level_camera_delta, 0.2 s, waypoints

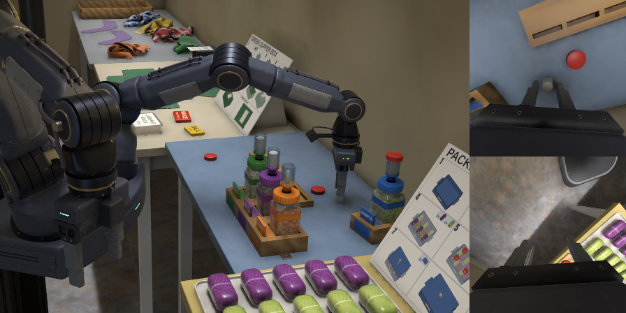R -185 505 785, 0 100 0, 47 0 88, 76. L 299 699 1480, 0 100 0, 7 0 100, 35. Base. Camera 742, 1 39 92, 100 -3 0

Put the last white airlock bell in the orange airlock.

L500500500500500500480 B500500500
